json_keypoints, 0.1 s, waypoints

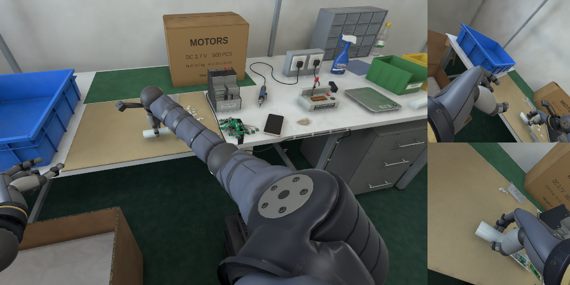R 656 -552 49, 0 0 -100, 71 -71 0, 28, tips 15 23 125, 24 66 125, 6 66 125, -10 41 57, -21 40 52. L 634 -181 191, 24 -95 -18, -97 -24 0, 32, tips 15 -15 124, 15 -79 126, 6 -44 74, -10 -40 66, -21 -39 59. Camera 95 -72 578, 40 -65 -65, -85 -53 0
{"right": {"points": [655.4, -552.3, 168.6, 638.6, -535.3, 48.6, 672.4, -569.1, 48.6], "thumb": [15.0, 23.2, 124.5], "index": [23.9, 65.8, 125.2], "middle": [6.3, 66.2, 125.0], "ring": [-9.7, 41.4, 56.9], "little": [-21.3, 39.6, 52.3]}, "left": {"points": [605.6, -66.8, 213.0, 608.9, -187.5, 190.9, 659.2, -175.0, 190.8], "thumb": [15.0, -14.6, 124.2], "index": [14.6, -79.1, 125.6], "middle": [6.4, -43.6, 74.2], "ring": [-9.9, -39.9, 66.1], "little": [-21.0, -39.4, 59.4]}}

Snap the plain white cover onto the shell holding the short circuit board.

{"right": {"points": [645.0, -563.8, 183.8, 633.3, -551.2, 63.9, 656.8, -574.5, 63.7], "thumb": [16.9, 44.3, 119.3], "index": [22.2, 54.8, 122.2], "middle": [5.9, 57.4, 121.8], "ring": [-9.7, 41.9, 55.9], "little": [-21.1, 40.1, 52.0]}, "left": {"points": [605.3, -66.8, 213.2, 608.7, -187.5, 191.0, 658.8, -175.0, 191.0], "thumb": [15.0, -14.3, 124.2], "index": [14.7, -79.9, 124.9], "middle": [6.4, -43.6, 73.5], "ring": [-9.9, -40.1, 65.4], "little": [-21.1, -39.3, 59.2]}}
